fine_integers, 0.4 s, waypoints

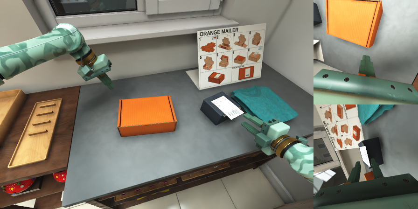R 497 -330 857, 89 32 -32, -29 -14 -95, 31. L 617 211 913, 6 -37 -93, -14 92 -37, 0. Base. Head 2 48. Camera 179 3 1290, 67 2 -74, 3 -100 0
49658,-32991,85701,-16487,11174,-8491,3050,61693,21078,91274,-2346,30475,-5917,0,0,0,0,349,8389

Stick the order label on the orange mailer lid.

53487,-31770,84372,-16425,11370,-8662,3050,61702,21071,91269,-2346,30476,-5916,0,1,3,-1,343,8392
